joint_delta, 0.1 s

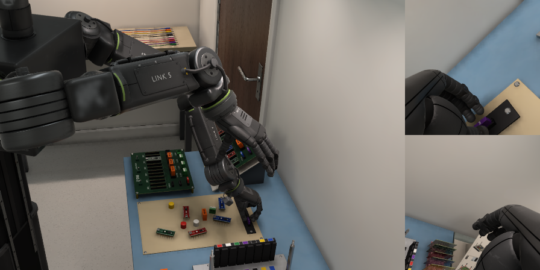R joints 122 34 -112 104 79 -67 73, 560 -101 502, 0 0 -100, 100 0 0, 81, tips 13 -10 103, 18 89 104, 3 90 105, -11 90 102, -24 88 86. L joints 56 35 -110 67 20 -44 110, 546 274 31, 0 0 -100, -91 -42 0, 12, tips 13 -27 105, 20 -52 106, 5 -52 106, -8 -34 55, -18 -33 50. Torso joints 922. Base. Camera 640 -829 1020, -19 82 -54, 97 24 3

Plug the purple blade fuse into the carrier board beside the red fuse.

L497499500493502510496499t500499500i500501500m500500500r500500500l500500499 B500500500
